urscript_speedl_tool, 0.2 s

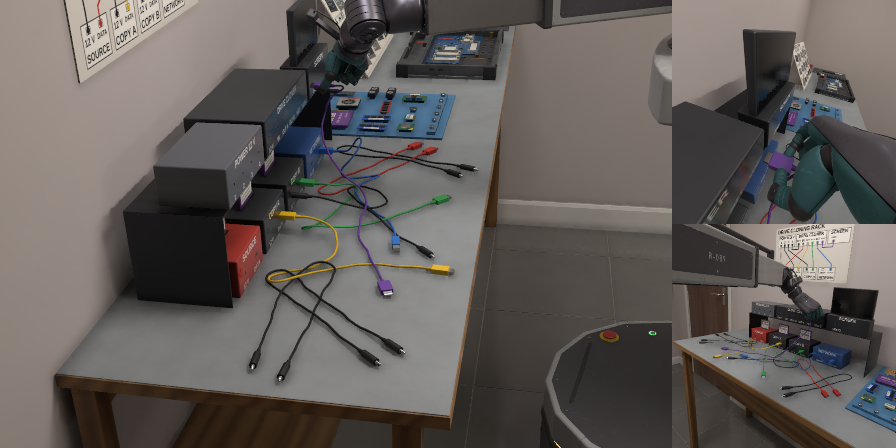R -49 574 1697, -47 88 6, 21 5 98, 0, tips 18 32 105, 18 61 104, 7 33 70, -8 29 65, -17 31 57. Base. Camera 777, -2 46 89, 100 4 0

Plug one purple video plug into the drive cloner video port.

speedl(in_tool([-0.012, 0.005, 0.057, 0.00, 0.00, 0.00]), a=5)
rq_move(255)
set_thumb([0.000, 0.000, 0.000])
set_index([0.000, 0.000, 0.000])
set_middle([0.000, 0.000, 0.000])
set_ring([0.000, 0.000, 0.000])
set_little([0.000, 0.000, 0.000])
set_base([0.000, 0.000, 0.00])
